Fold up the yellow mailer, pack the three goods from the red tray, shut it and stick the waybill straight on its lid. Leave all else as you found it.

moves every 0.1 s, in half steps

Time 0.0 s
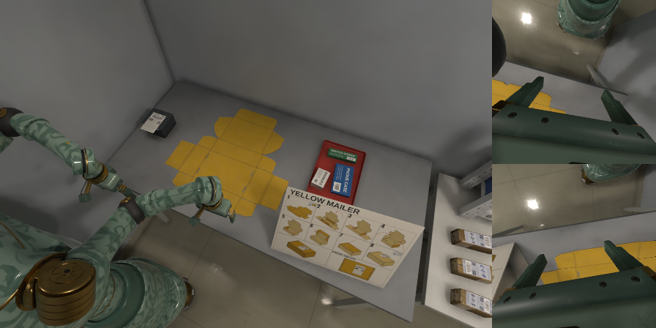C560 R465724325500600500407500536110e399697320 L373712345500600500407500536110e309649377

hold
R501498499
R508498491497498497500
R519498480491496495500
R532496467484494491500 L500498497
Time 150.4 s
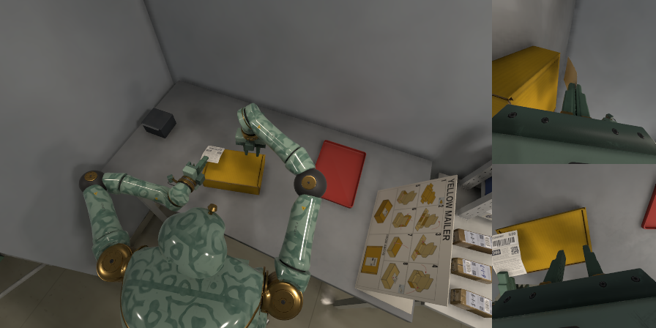C560 R497716386500600500598500483034e540668328 L452724386540517590507401516000e361699349

L547498469
hold
hold
L497498500
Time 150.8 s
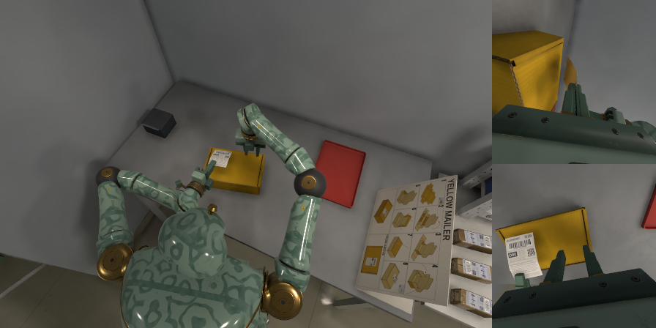C560 R497716386500600500598500483034e540668328 L458724382539517590506402516000e369701352

hold
R500500500
R489510505 L518500497
R476524514 L543502492
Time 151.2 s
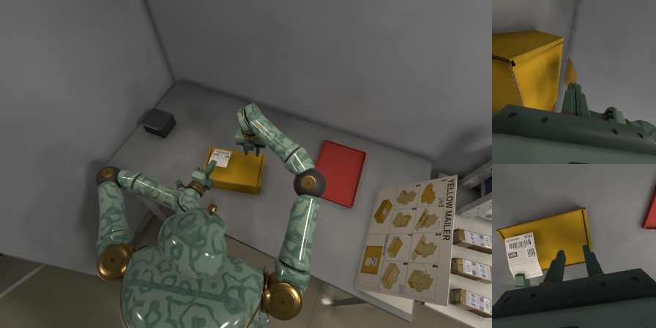C560 R496717386500600500598500482034e539669328 L459724382539517590506401516000e370701353

R468534520 L561504489501500502500
R467534523 L564504487e574514519
R466534521 L557504487e565510513
R466534521 L548510488
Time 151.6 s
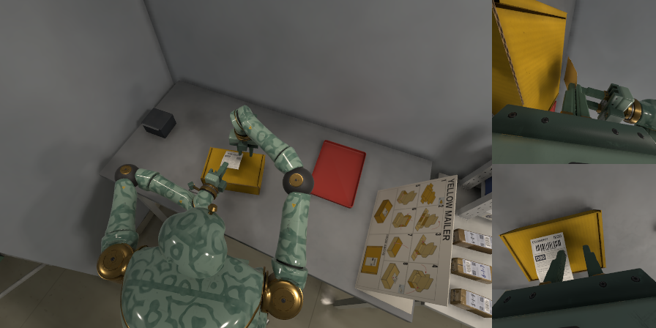C560 R490724391500600499598500482034e531674332 L472725380539517591507401516000e385705357

R468532520 L531516493
R473528517 L515522497
R481526511 L505524497
R487524506 L501526494
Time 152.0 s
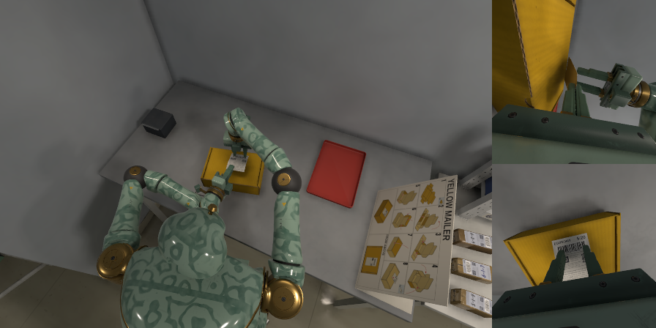C560 R484731395500600499598500482034e524678334 L476730379539517591507401516000e390709357

R495522503 L498524494
R498522501 L497522492
R499524498 L498514494
R500526497 L499506496
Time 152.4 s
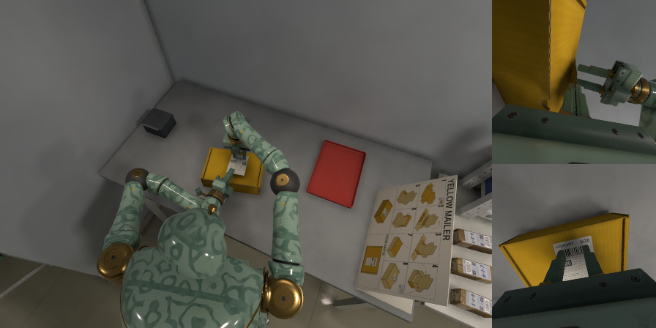C560 R483735395500600500598500482034e524681335 L476734378539517591507401516000e390712357

R500526497
R500524500
R500518500
L500498497500500500514
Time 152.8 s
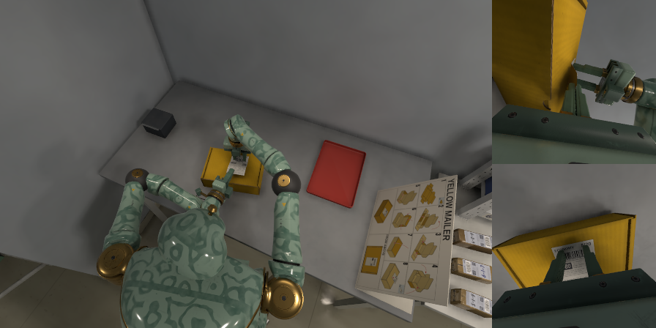C560 R483739395499600500598501482034e525683336 L476735378539517591507401516000e390712357

R500516500
hold
R500516500499500498500
hold
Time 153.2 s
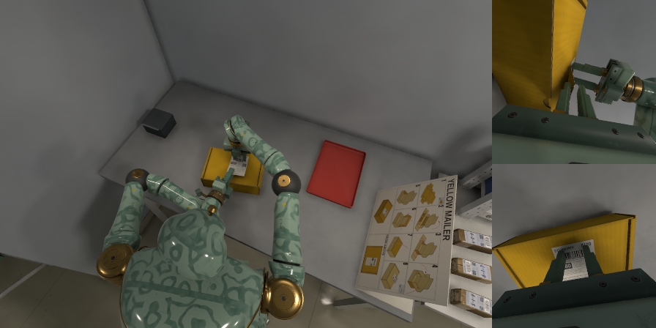C560 R483739395500600501598500482034e525683336 L476734377539517591507401516014e390713357

L491500504500506500500e482478503
L477498506500514500500
L469498507500518500500
L466500507500518500500
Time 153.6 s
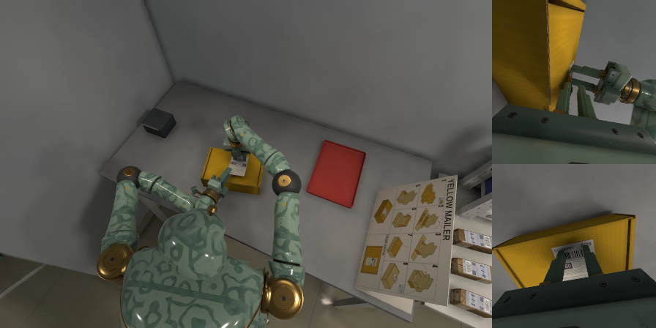C560 R483739395500600501598500482034e525683336 L472734378546517587508401515014e382706356

R500500497 L469500507498518501500
R500482493 L469496507498516501500
R496472476 L462482512500514500500e437454476
R492474457 L453466516500510500526e429446469
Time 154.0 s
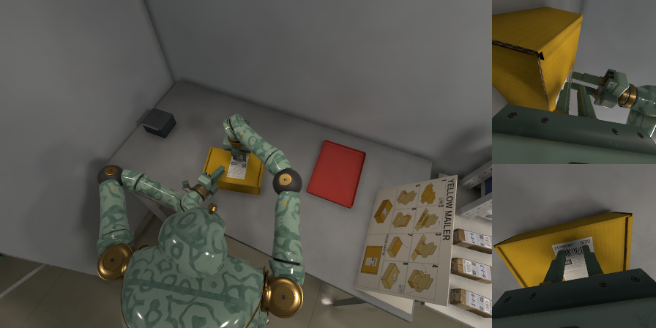C560 R483736393500600500598500482034e526681335 L465733380556517581510402514014e369698352

R492490454 L449458521500508500500e426448461
R495508465 L445456526500506500500e426456454
R498524480 L445452529500506500500e429460447
R499536491 L445450526
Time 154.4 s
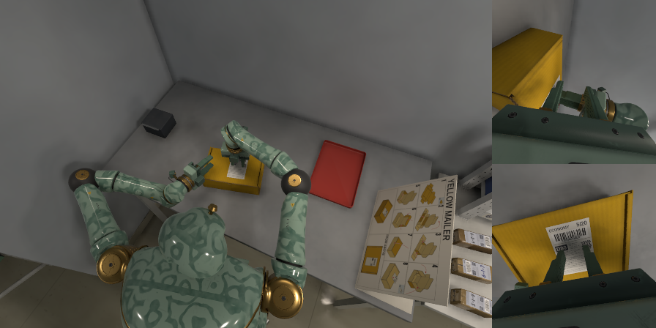C560 R482738386500600500598500483034e532680334 L453724385560517578511402513040e353689343

R500528497 L447450525500504500500
L448454527500504500500
R499502496 L463468521500504500500
R499482491 L484484509
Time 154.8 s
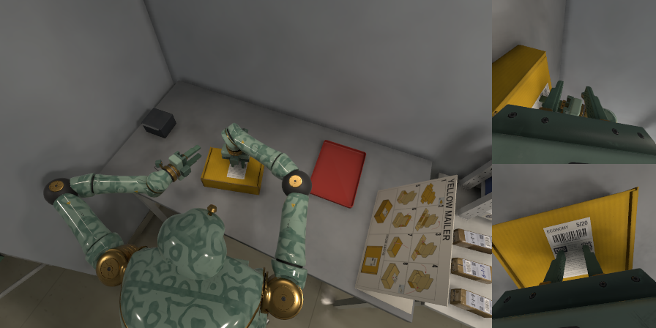C560 R482739386500600501598500482034e533681334 L443715390562517576511402513040e342685332

R496472476
R493472459
R492490454
R496506466 L500500500
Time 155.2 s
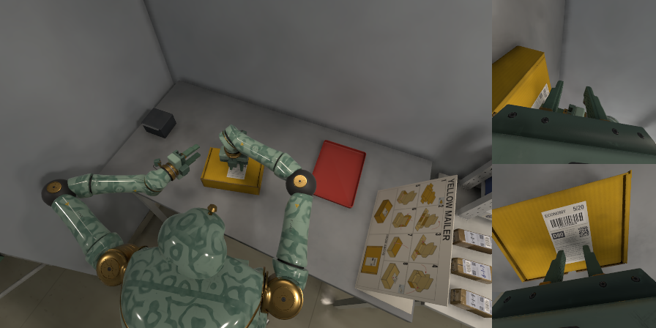C560 R480735380500600500598500483034e536678332 L443714390563517576511401513040e341684332

R496524481
R499536491
R499530496
R500514497
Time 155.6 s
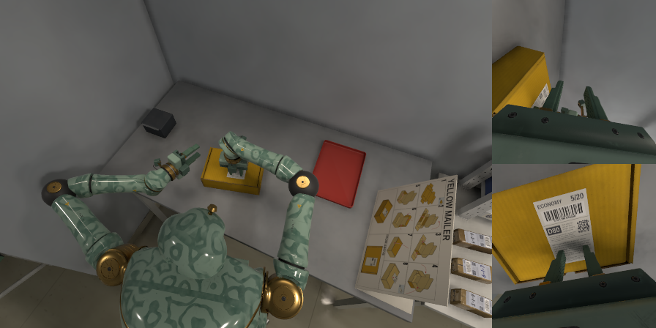C560 R480740377500600501598500482034e537680333 L443714391562517576511402513040e341684332

hold
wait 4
L501500502
hold
L500500503
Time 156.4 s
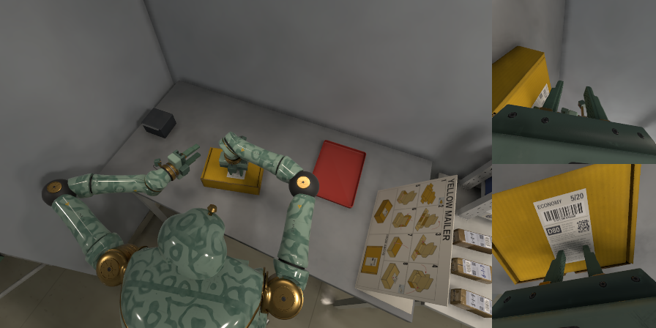C560 R480740377500600501598500482034e538680333 L443714391562517576511402513040e342685332

hold
hold
hold
R500508497 L502494499
R500498497e495492496 L502484499e495508496
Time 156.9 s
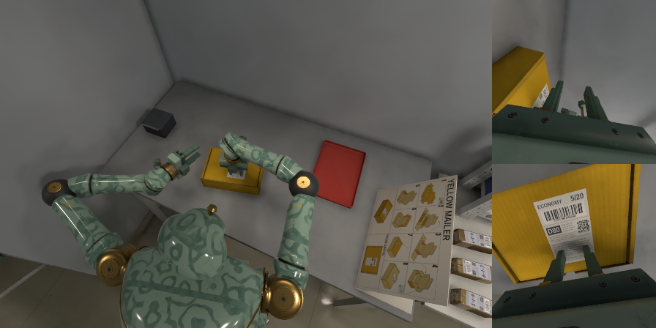C560 R480740377500600501598500482034e538680333 L443714391562517576511402513040e342684332

R500480497499500498500e491476491 L500470497e493510490
R499460496e490460485 L499456496502500499500e494500487
R499446496e487452482 L500446493e496490488
R500450497500500500500e489452484 L500448497e498484487
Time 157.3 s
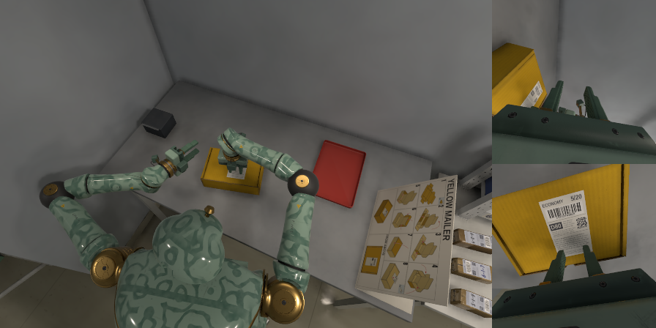C560 R480732376500600501598500483034e536673330 L443705390562517576511401512040e340684329

R500456500e489456484 L500456500e499480488
R500460500e488460486 L502460499e502476489
R499458498e487458485 L500458497e502474489
R500456497e487456485 L500456497e502472489
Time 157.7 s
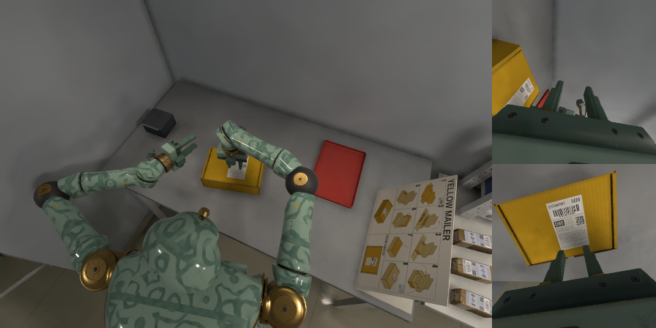C560 R480723376500600501598500483034e533664327 L443696390562517576511401512040e340679327

R502458499e487456485 L499458498e502472489
R500456500e487458485 L502458499e503470490
R500458500e488458486 L500458500e503470490
R500462500e489462488 L500460500e503474490
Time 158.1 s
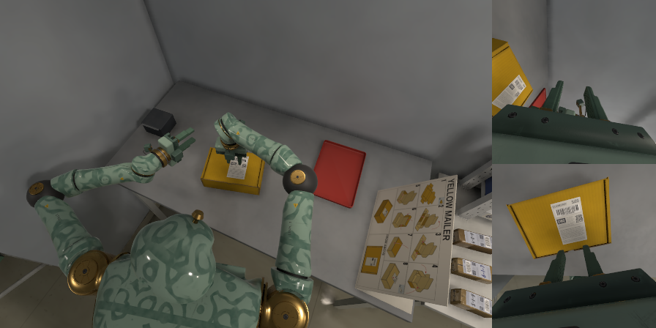C560 R480714376500600501598500483034e530654324 L443687390562517576511401512040e341673325

R500464500e489464488 L500462500e503476490
R500458500e486460488 L502460499e503472490
R499458498e486460488 L500460497e503470490
R500460500e486462488 L499460498e503474490
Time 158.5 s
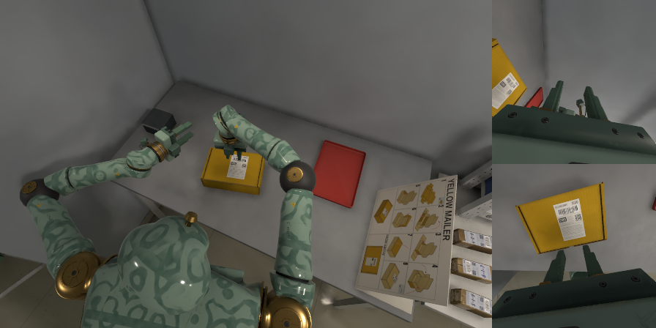C560 R480706376500600501598500483034e527646321 L443679390562517576512401512040e342667323

R501462502e486462488 L500462500499500498500e504478492
R500466500e486464490 L501466502e504482492
R499478498498500501500e487472492 L500478500e506488491
R500490500 L500490500498500501500e503500493
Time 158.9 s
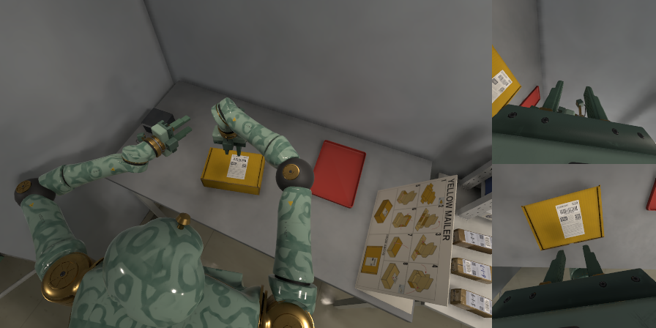C560 R480699376500600500598500482034e524639319 L443672391562517576511401513040e342663321

Le503508498
hold
hold
hold
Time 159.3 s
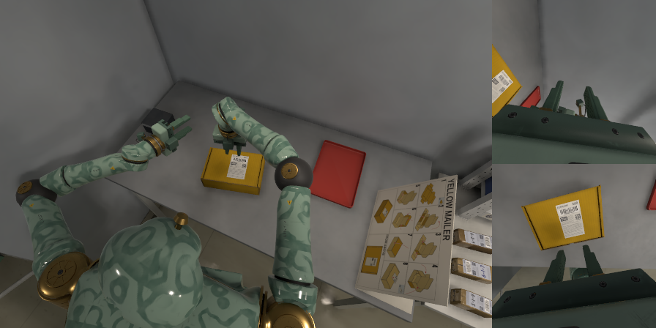C560 R480699377500600500598500482034e523639319 L443672391562518576512402513040e343664321

R500496497
B500498494
B501495480
B503490462
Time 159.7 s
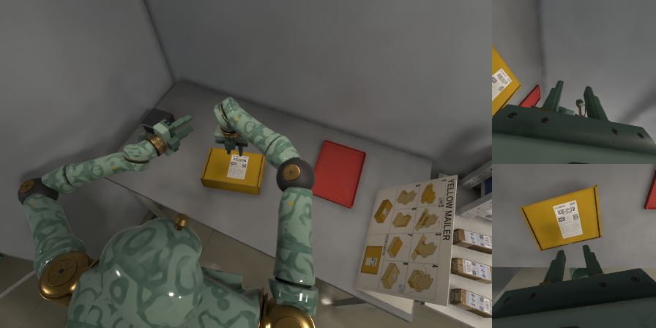C560 R482699376500600500598500481034e526639317 L445672391563518576512402513040e346664323

B504486446
B504484438
B504484435
B503485439
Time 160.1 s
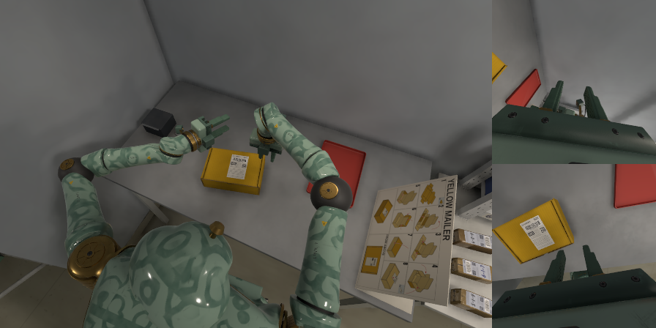C560 R515699369500600500593500463034e546639303 L481672390576518563514402511040e369664341

B503487449
B502490463
B502495480
hold
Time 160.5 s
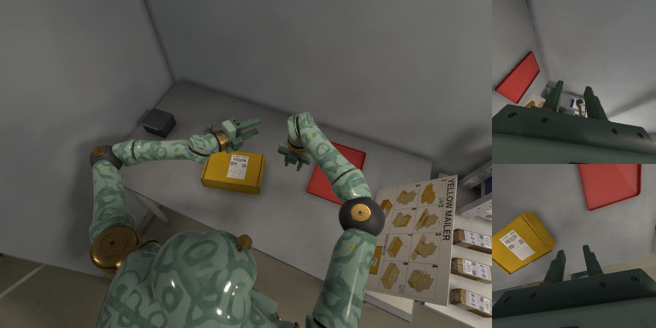C560 R533699361499600500588501453034e557639292 L503672386582518554515402509040e386664350

hold
hold
hold
hold
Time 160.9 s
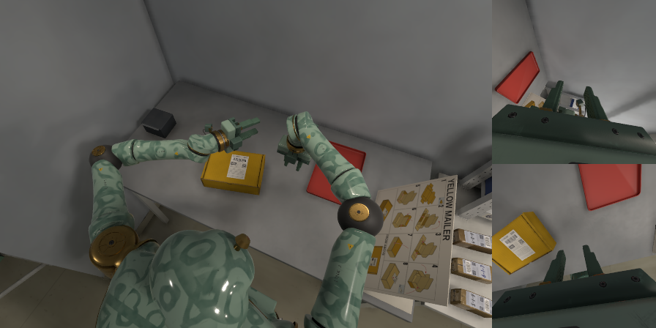C560 R533699361500600500588500453034e557639293 L502672386583518554515402509040e386664350

hold
hold
hold
hold
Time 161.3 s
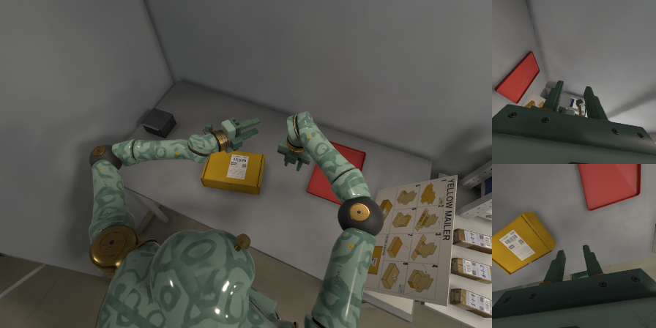C560 R533699361500600500588500453034e557639293 L502672386583518554515402509040e386664350

R538492476508500503510
R576484452514502505500
R599478439518504506500
R596478440518502506500
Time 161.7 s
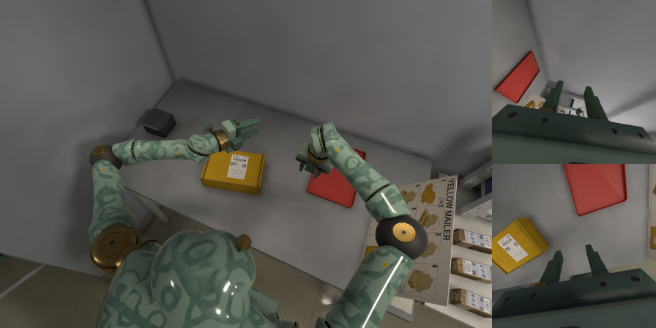C560 R549696352497599510587508452044e574636281 L503672386583518553515402509040e386664350

R592478444516502505500
R592478444515502506500
R595480441515502506500
R595480441517502508500
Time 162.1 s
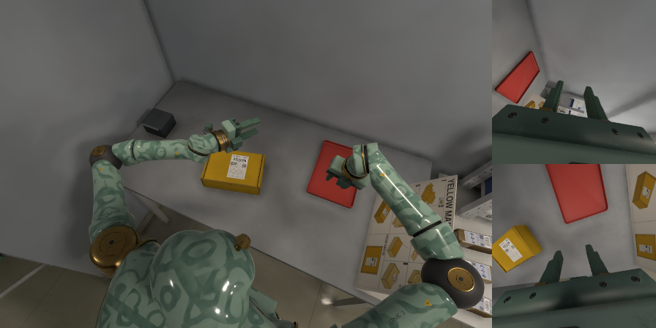C560 R568692340493597523586518453044e591637261 L502672386583518553515402509040e386664350

R593478443518502506500
R592478444516502505500
R591478443516502505500
R593478443515504506500
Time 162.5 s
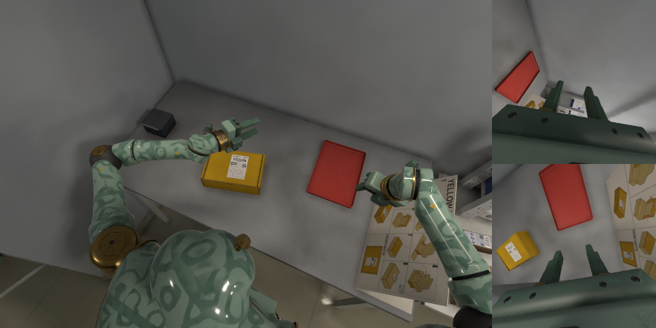C560 R588687328489593536585527454044e600640239 L502672386583518554515402509040e386664350

R593478443515504506500
R592480444516502505500
R595482444516502505500
R596482442518502506500
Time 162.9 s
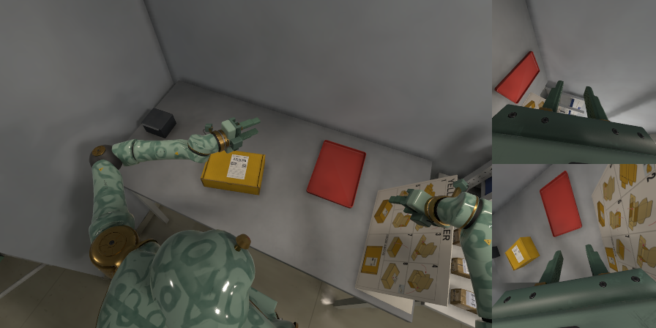C560 R609683316486587547582536457044e603645222 L502672386583518554515402509040e386664350

R597486445518502506500
R597492448516502505500
R599498449514502505500
R599504452514504505500
